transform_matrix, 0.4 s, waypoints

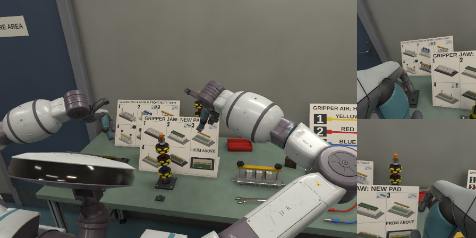R 774 -186 305, 15 33 -93, 92 -40 0, 27, tips 24 25 134, 25 91 135, 9 54 93. L 671 213 296, 15 -31 -94, -90 -44 0, 27, tips 24 -26 133, 25 -91 135, 9 -54 93. Base. Camera -213 -333 798, 88 24 -41, 23 -97 -6
right matrix: 0.374 0.915 0.150 0.774 0.853 -0.403 0.332 -0.186 0.365 0.003 -0.931 0.305; gripper: 0.027; thumb: 0.024 0.025 0.134; index: 0.025 0.091 0.135; middle: 0.009 0.054 0.093
left matrix: 0.409 -0.899 0.153 0.671 -0.843 -0.437 -0.314 0.213 0.349 -0.001 -0.937 0.296; gripper: 0.027; thumb: 0.024 -0.026 0.133; index: 0.025 -0.091 0.135; middle: 0.009 -0.054 0.093
base: 0.000 0.000 0.000

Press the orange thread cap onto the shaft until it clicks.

done
